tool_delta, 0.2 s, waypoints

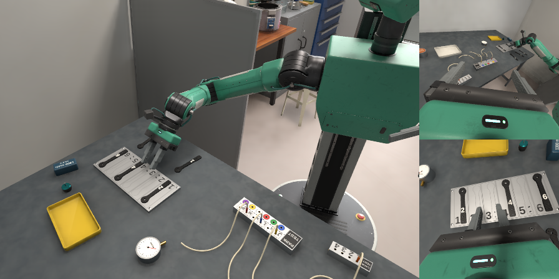R -194 667 720, -47 72 -52, -74 0 67, 32. L 465 459 526, -95 29 -8, -10 -5 99, 110. Base. Camera 721, 0 62 78, 100 0 0

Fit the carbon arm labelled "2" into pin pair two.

R493426507500500500500 L500500501500500500500 B500500500
